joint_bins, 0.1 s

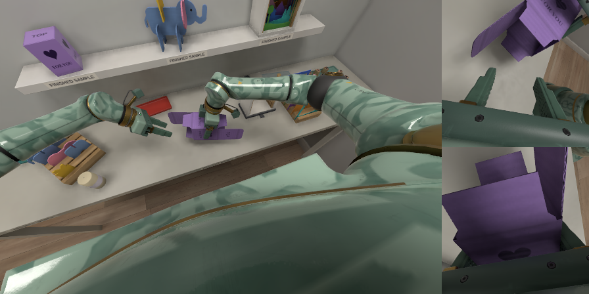R joints 61 33 -81 96 -137 80 147, 451 -89 108, 8 27 -96, -95 31 0, 84. L joints 72 35 -93 82 -82 58 -58, 470 67 146, -9 -65 -75, -94 -19 28, 58. Torso joints 453. Camera 92 -22 629, 42 -16 -89, -35 -94 0

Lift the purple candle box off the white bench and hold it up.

125 130 136 125 143 121 113 185 131 130 128 131 127 128 139 222 128
